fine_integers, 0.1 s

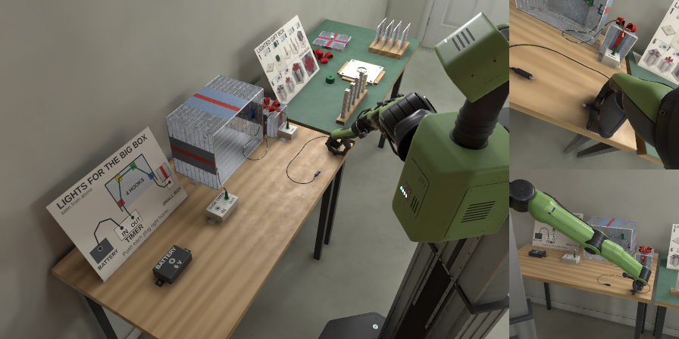R 0 -682 -4, 15 12 -98, 71 -71 2, 2, tips 18 33 107, 18 57 109, 7 43 74, -10 41 66. Base. Camera 564 536 1133, -13 -72 -68, -98 19 -1
-11,-68186,-364,-28391,-11761,-2806,160,1751,3330,10677,1834,5671,10880,659,4309,7425,-1009,4051,6613,0,0,0

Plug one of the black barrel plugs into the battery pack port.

-26,-68171,-471,-28382,-11760,-2822,0,1751,3730,10377,1935,5171,10480,659,4309,7125,-1009,4051,6314,-17,0,0
